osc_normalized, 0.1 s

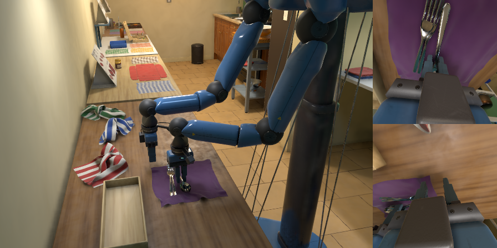R 566 -100 852, 0 0 -100, -1 -100 0, 42. L 469 56 827, 0 0 -100, -100 -7 0, 15. Base. Camera 647 1065 1540, -18 -89 -42, -98 21 -2

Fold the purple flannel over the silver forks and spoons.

[-0.005, 0.011, 0.000, 0.000, 0.000, 0.000, 0.12, 0.004, 0.013, 0.069, 0.000, 0.000, 0.028, 0.68, 0.000, 0.000, 0.000]
